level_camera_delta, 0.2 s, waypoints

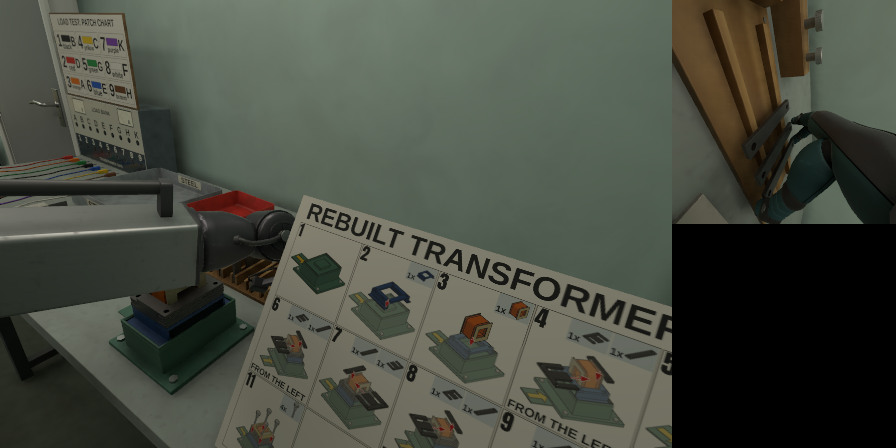R 83 380 442, 58 74 -36, 46 7 88, 93, tips 15 -6 122, 24 126 107, 4 101 123, -9 31 78, -18 32 70. Base. Camera 402, 3 42 91, 100 -8 0

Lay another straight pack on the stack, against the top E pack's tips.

R500497500500500500496t499505500i500501499m500496501r500500499l500500501 B500499500
